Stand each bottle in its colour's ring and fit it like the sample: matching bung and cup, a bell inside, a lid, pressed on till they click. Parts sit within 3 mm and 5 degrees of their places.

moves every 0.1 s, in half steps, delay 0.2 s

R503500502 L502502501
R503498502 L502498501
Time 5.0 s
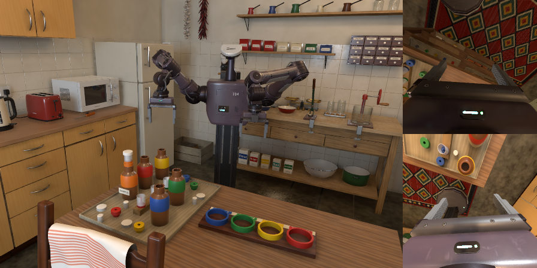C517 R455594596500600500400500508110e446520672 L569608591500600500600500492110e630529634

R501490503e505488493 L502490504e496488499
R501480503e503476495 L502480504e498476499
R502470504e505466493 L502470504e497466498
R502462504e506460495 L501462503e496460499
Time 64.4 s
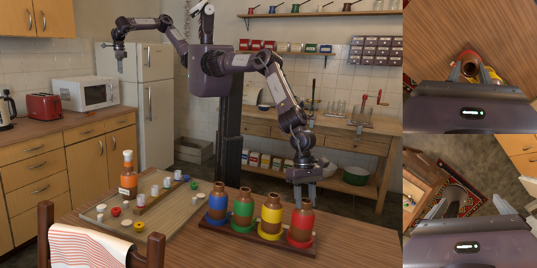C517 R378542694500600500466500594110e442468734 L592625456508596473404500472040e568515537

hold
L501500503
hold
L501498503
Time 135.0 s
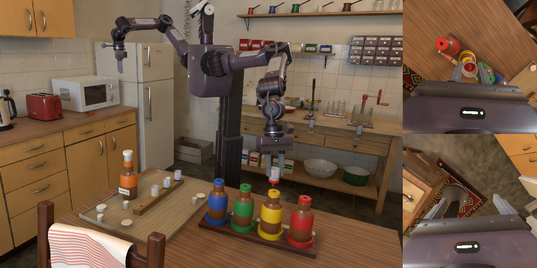C517 R378542694500600500466500594110e442468734 L573601465506596472403500478033e583508553

L557500498500496500500
L539500500
L522502500
L512500501
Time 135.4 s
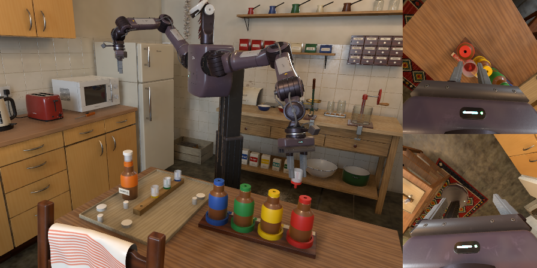C517 R378542694500600500466500594110e442468734 L587602464508596472404500472033e583508553

L503500502
hold
hold
hold
hold
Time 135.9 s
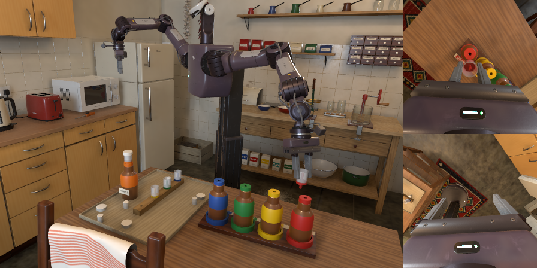C517 R378542694500600500466500594110e442468734 L590602464508596472404500472033e583508553

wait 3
L502504497
L505506489
L508510479
L509514472
L507512476
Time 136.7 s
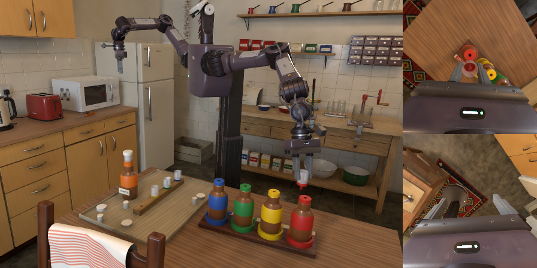C517 R378542694500600500466500594110e442468734 L590602462508596472404500472033e582509552

L506508485
L505508493
L503510499
L503512502
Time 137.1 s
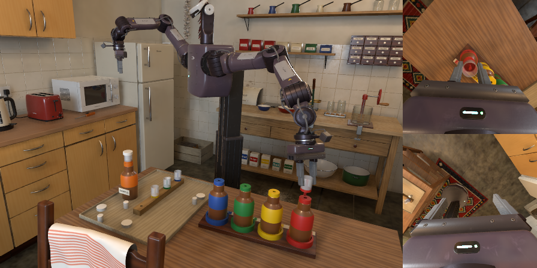C517 R378542694500600500466500594110e442468734 L592605457508596472404500472033e578511546

L501514503
L501518503
L502522501
L502524501
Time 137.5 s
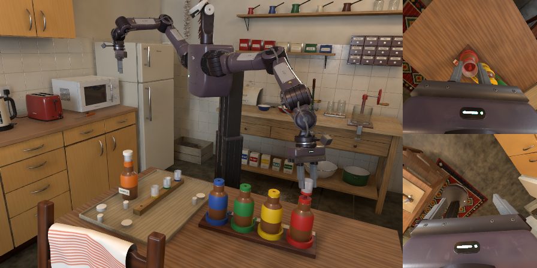C517 R378542694500600500466500594110e442468734 L592607456508596472404500472033e577513545

L502524501
L501522503
L500530500e498518496
L501538498
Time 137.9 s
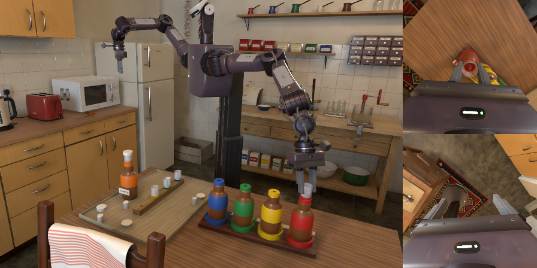C517 R378542694500600500466500594110e442468734 L592611457508596472404500472033e576515544

L501542498
L501544498
hold
hold
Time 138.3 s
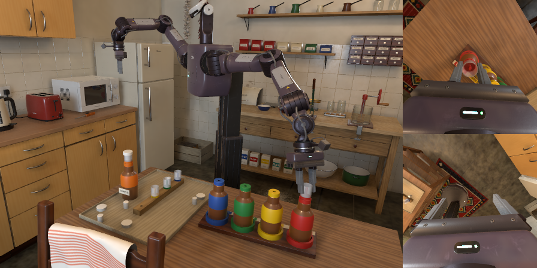C517 R377542696501600499466501594110e442468734 L592611457509595470404500472033e576517543

hold
L501524498
L501506498504502501518
L500504500
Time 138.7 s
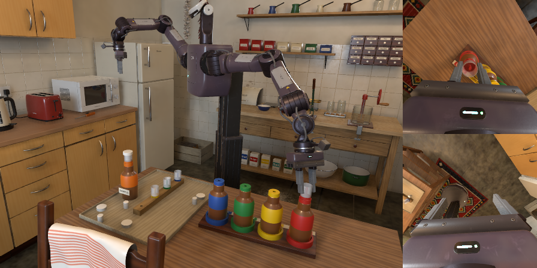C517 R377542696501600500466501594110e442468733 L592611457509595470404500472033e576517543

L501502503
hold
hold
hold
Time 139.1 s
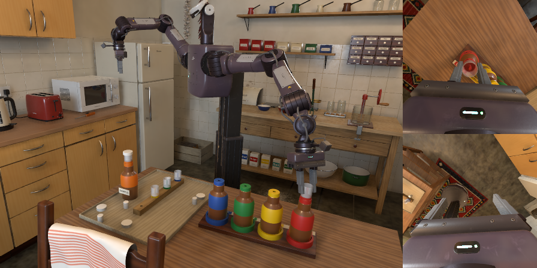C517 R378542693500600500466500594110e442468734 L592611456508596472404500472033e577515544

hold
L503492502
L502478504
L498460506
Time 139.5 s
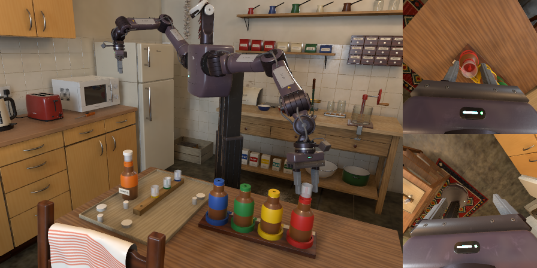C517 R378542694500600500466500594110e442468734 L592611456508596472404500472051e577515544

L493450510
L476462520
L459482530500502500500
L441502542500508500500e526494533
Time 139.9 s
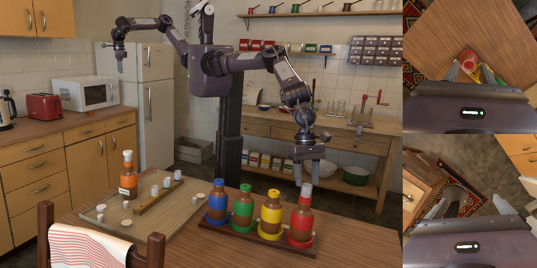C517 R378542694500600500466500594110e442468734 L591603457508596472404500472051e578511547

L427518552499512502500e526498533
L418524558499516502500e523494533
L416524561500522500500e516496523
L415522560500524500500e512498518
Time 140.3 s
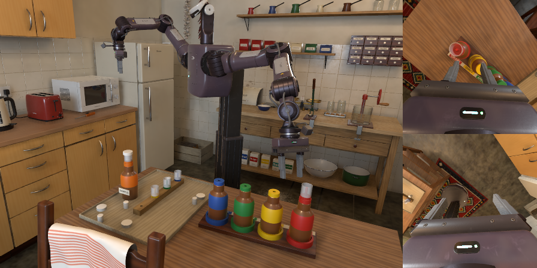C517 R378542694500600500466500594110e442468734 L576603467506596471402500479051e585508555

L415524560500524500500e508498513
L416524561502524501500e504498508
L415524560502524501500e500500500
L416524558500524500500e498502496
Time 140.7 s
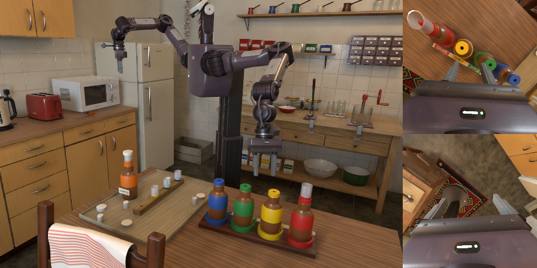C517 R378542694500600500466500594110e442468734 L559607478502595470400501495051e587508558

L416524558499524502500e496504492
L414524557501524503500e490508483
L412526553502524501500e482510470
L410528552500524500500e478514465
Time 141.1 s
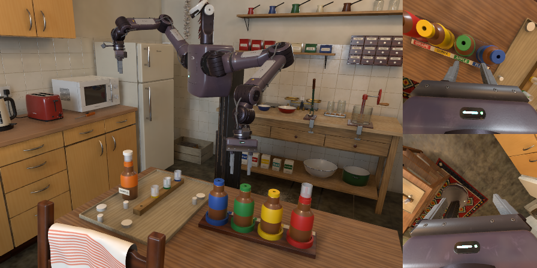C517 R378542694500600500466500594110e442468734 L537613492495595471401500516051e585509556

L408528548500524500500
L409528547500524500500
L409528544500524500500
L407530540500526500500
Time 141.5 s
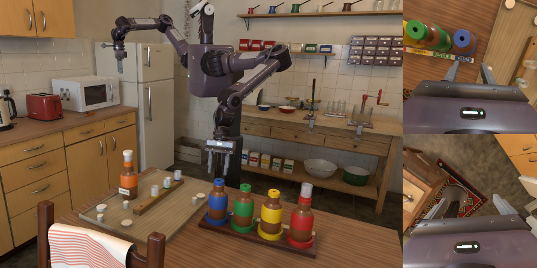C517 R378542694500600500466500594110e442468734 L516619503490596472406500534051e578512547

L406532537500526500500
L408532534500524500500
L407532533501522503500
L405532529499522502500
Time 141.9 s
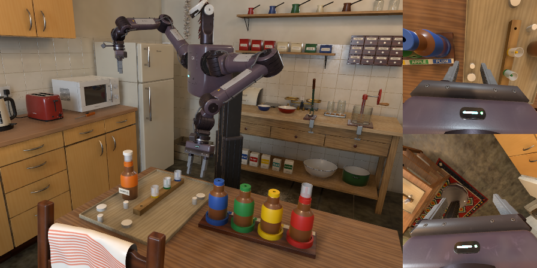C517 R378542694500600500466500594110e442468734 L497625510486596474413501550051e568516537

L405532529500522500500
L413530527500518500500
L422528524500512500500
L437522517499508502500
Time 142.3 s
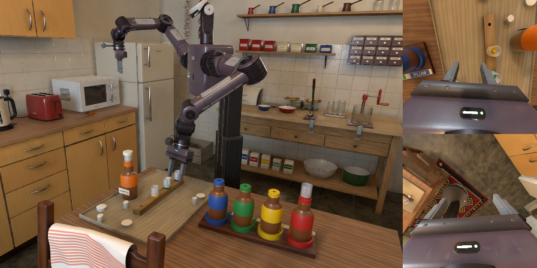C517 R378542694500600500466500594110e442468734 L476632517482596477423500564051e550522527

L454516514
L470510511e460504494
L483506507
L491504503
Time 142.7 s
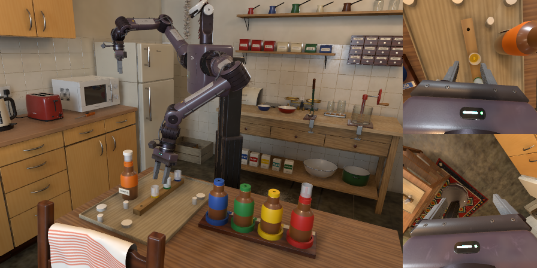C517 R378542694500600500466500594110e442468734 L461637520480596478427500569051e536527523

hold
hold
hold
L497504498
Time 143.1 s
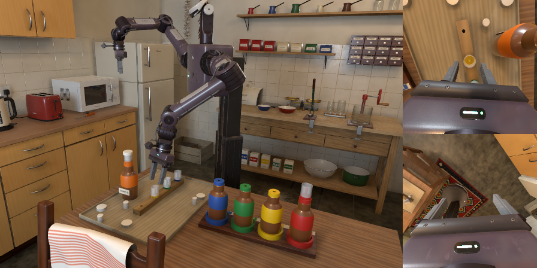C517 R378542694500600500466500594110e442468734 L458638521480595478427500569051e532527523

L493510495
L491520492
L492530490
L495536497
L502536501
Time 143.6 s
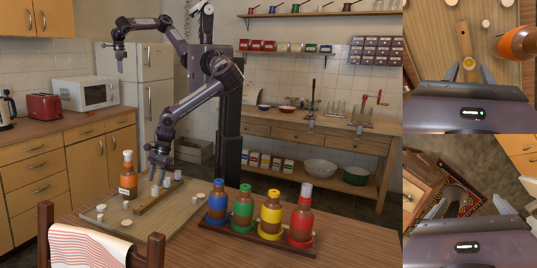C517 R378542694500600500466500594110e442468734 L457641520480595478427500569051e530528523

L503526502
L503518502500502500474
L501512503
L502508501500500500500
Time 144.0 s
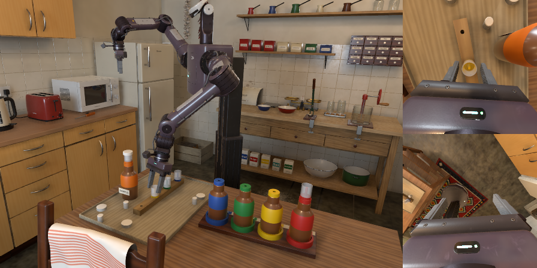C517 R378542694500600500466500594110e442468734 L456648519480596478427500569051e526532523

L502504501
L502502501
hold
hold
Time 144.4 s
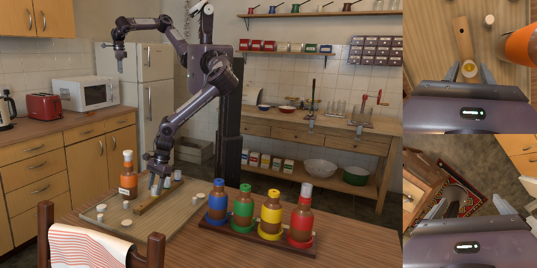C517 R378542694500600500466500594110e442468734 L456649519480596479428500569042e525532523

hold
hold
L502490501
L502478501
L502462501
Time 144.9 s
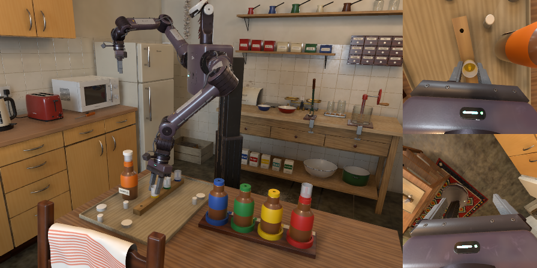C517 R378542694500600500466500594110e442468734 L456649519480596479428500569033e525532523

L504450501
L517446497
L533450494500498500500
L560460488500494500500
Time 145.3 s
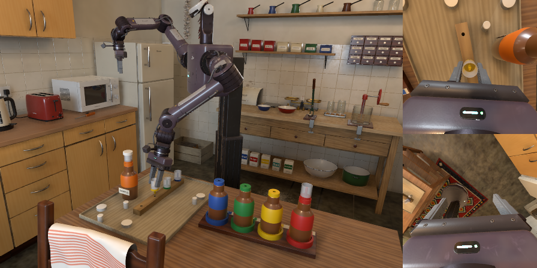C517 R378542694500600500466500594110e442468734 L457640519480596479428500569033e529529523

L583470479500488500500
L593472475500482500500
L598474475500478500500
L598474475500474500500e586482538
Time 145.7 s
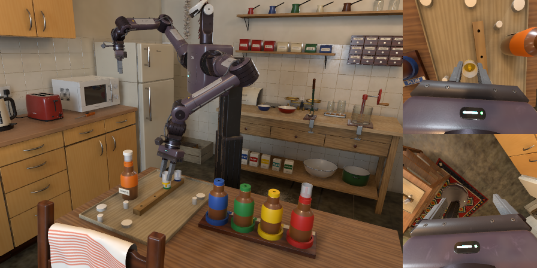C517 R378542694500600500466500594110e442468734 L474630514482596477422500562033e550522527

L598474475500474500500
L596474477500474500500
L599474476501474498500
L598474475500474500500
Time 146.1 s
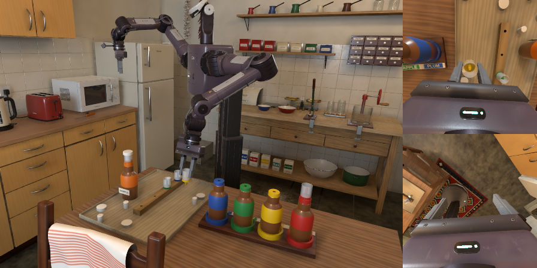C517 R378542694500600500466500594110e442468734 L493625509486595474412500548033e564519534

L599474474500474500500e559482558
L597474472500474500500e552486558
L595474469500472500500e539486549
L594474463500472500500e531486543
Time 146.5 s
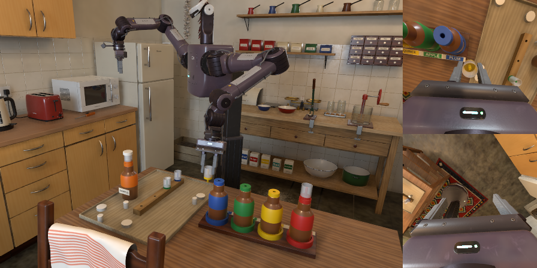C517 R378542694500600500466500594110e442468734 L515618503491596472404500529033e578513546

L593474460500474500500
L593474457498474499500
L588472454498474499500
L586472450500474500500e507494515
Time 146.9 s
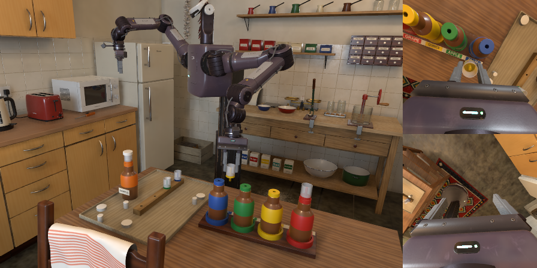C517 R378542694500600500466500594110e442468734 L536612495497596471400499509033e586510557

L585474447501474498500e502500504
L575476448500478500500
L565480452498484499500
L552482461498492499500
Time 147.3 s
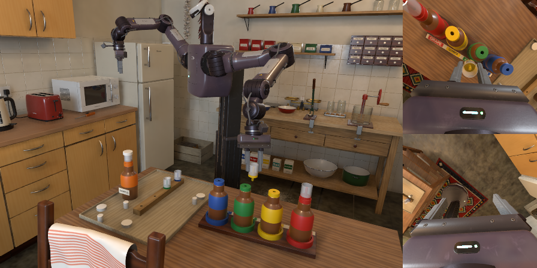C517 R378542694500600500466500594110e442468734 L555606483503596471401500489033e588509561

L539486469500496500500
L528492481
L517494490498500499500
hold
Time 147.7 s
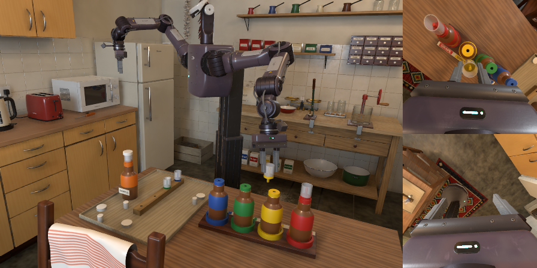C517 R378542694500600500466500594110e442468734 L566602475505596472402500482033e587507559

L503500502
hold
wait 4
L502504497
L504506488
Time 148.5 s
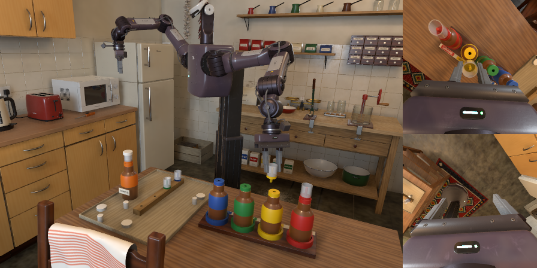C517 R378542694500600500466500594110e442468734 L567602474505596471402500483033e586507558

L506510477
L509514470e486512475
L507512473e486514475
L504508481
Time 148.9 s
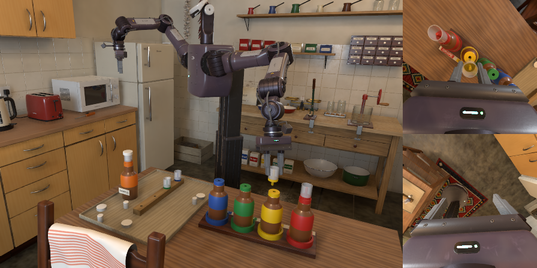C517 R378542694500600500466500594110e442468734 L568603470505596471402500483033e585508556

L503508492
L502510501
L502512504
L502514501
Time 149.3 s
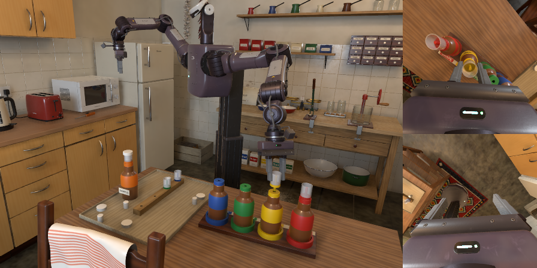C517 R378542694500600500466500594110e442468734 L568606465505596471402500483033e583510552

L502518501
L502522501
L502524501
L502524501
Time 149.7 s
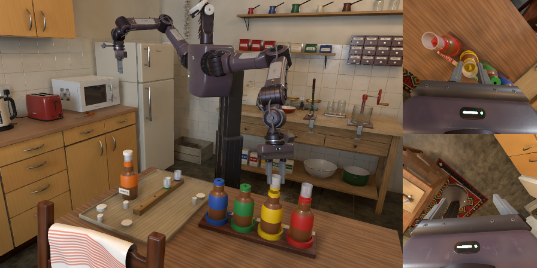C517 R378542694500600500466500594110e442468734 L569610465505596471402500483033e582511551

L501522503
L502532501
L502538501
L503542499
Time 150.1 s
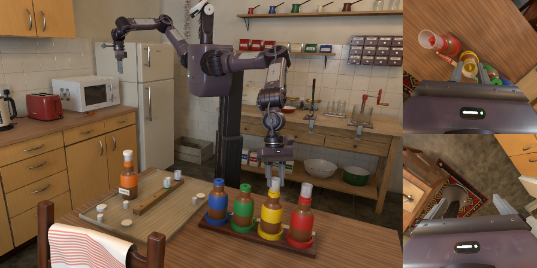C517 R377542695500600500466500594110e442468734 L568611466505595470402500482033e581512550

hold
hold
hold
L503524499
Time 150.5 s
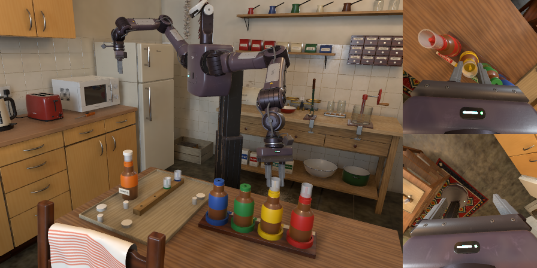C517 R377542696500600499466501594110e442468734 L568611466506595469402500482033e581512549

L502506501504502501518e505500506
L502502501
hold
hold
